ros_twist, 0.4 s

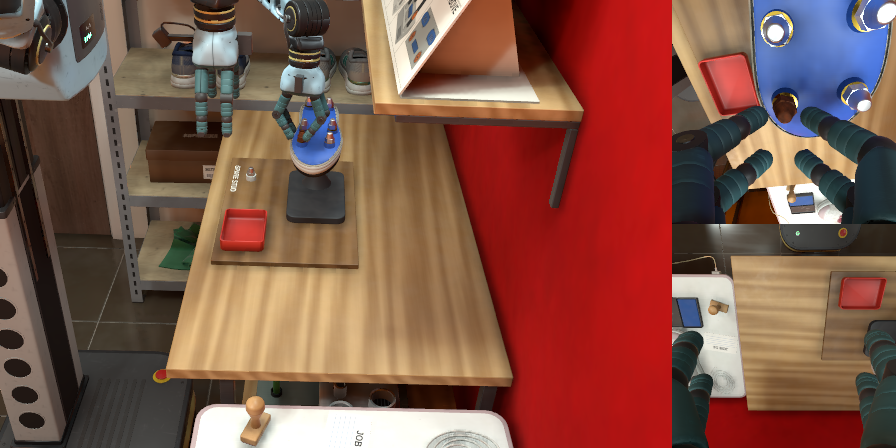R 360 -200 418, 0 0 -100, 0 100 0, 112, tips 19 -66 131, 19 66 131, -19 66 131, -19 -66 131. L 485 55 249, -3 -13 -99, 98 -18 -1, 22, tips 19 19 131, 19 -19 131, -19 -16 130, -19 16 130. Base. Camera 496 -1264 940, 4 82 -57, 100 -2 5

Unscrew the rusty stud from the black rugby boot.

right_twist: {linear: {x: 0.000, y: 0.000, z: 0.000}, angular: {x: 0.00, y: 0.00, z: 0.00}}
right_gripper: {position: 0.112}
right_thumb: {thumb_x: 0.000, thumb_y: 0.000, thumb_z: 0.000}
right_index: {index_x: 0.000, index_y: 0.000, index_z: 0.000}
right_middle: {middle_x: 0.000, middle_y: 0.000, middle_z: 0.000}
right_ring: {ring_x: 0.000, ring_y: 0.000, ring_z: 0.000}
left_twist: {linear: {x: -0.024, y: 0.026, z: 0.002}, angular: {x: 0.00, y: 0.01, z: -2.17}}
left_gripper: {position: 0.022}
left_thumb: {thumb_x: 0.000, thumb_y: 0.000, thumb_z: 0.000}
left_index: {index_x: 0.000, index_y: 0.000, index_z: 0.000}
left_middle: {middle_x: 0.000, middle_y: 0.000, middle_z: 0.000}
left_ring: {ring_x: 0.000, ring_y: 0.003, ring_z: 0.000}
cmd_vel: {linear: {x: 0.000, y: 0.000}, angular: {z: 0.000}}
